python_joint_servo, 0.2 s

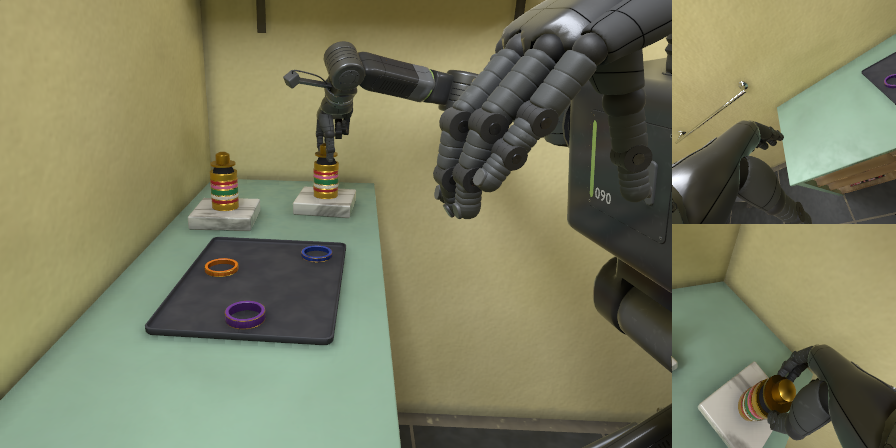R joints 80 81 -60 103 52 -111 98, 422 -562 913, 0 0 -100, 4 -100 0, 44, tips 13 17 124, 24 77 125, 6 76 125, -10 42 56, -22 42 51. L joints 10 116 34 122 106 -75 45, 395 300 1093, 0 0 -100, -100 0 0, 96, tips 15 12 123, 21 -106 124, 4 -106 125, -13 -107 122, -28 -104 102. Torso joints 186. Base. Camera 562 578 1179, -13 -92 -36, -99 13 2
right.servo_j([1.397, 1.422, -1.039, 1.805, 0.910, -1.939, 1.705])
right.gripper.move(0.044)
right.move_thumb(0.013, 0.017, 0.124)
right.move_index(0.024, 0.077, 0.125)
right.move_middle(0.006, 0.076, 0.125)
right.move_ring(-0.010, 0.042, 0.056)
right.move_little(-0.022, 0.042, 0.051)
left.servo_j([0.166, 2.033, 0.602, 2.125, 1.845, -1.308, 0.790])
left.gripper.move(0.096)
left.move_thumb(0.015, 0.012, 0.123)
left.move_index(0.021, -0.106, 0.124)
left.move_middle(0.004, -0.106, 0.125)
left.move_ring(-0.013, -0.107, 0.122)
left.move_little(-0.028, -0.104, 0.102)
torso.move(0.186)
base.move(0.000, 0.000, 0.000)

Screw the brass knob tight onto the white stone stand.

right.servo_j([1.387, 1.474, -1.032, 1.843, 0.928, -1.822, 1.562])
right.gripper.move(0.043)
